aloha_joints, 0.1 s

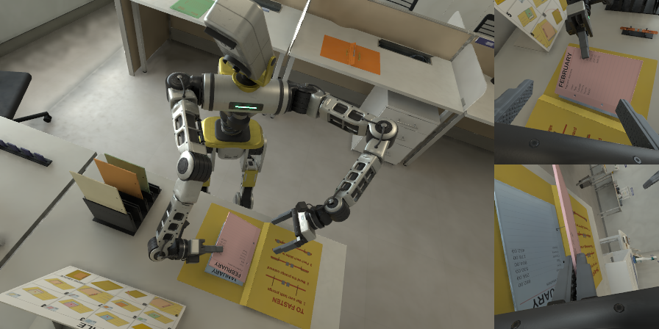R joints 85 -13 144 61 107 99 130, 496 -78 96, -6 94 -32, 15 33 93, 3. L joints 110 43 -126 94 -28 38 -97, 501 96 236, 11 -73 -68, -93 17 -33, 110. Torso joints 462. Base. Camera 807 -174 1064, -56 19 -80, 9 98 17
[1.921, 0.758, -2.201, 1.634, -0.486, 0.664, -1.687, 1.00, 1.485, -0.221, 2.509, 1.064, 1.872, 1.734, 2.267, 0.03, 0.462, 0.000, 0.000, 0.000]

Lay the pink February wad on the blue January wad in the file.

[1.921, 0.758, -2.201, 1.634, -0.486, 0.664, -1.688, 1.00, 1.475, -0.216, 2.510, 1.051, 1.873, 1.731, 2.268, 0.00, 0.462, 0.000, 0.000, 0.000]
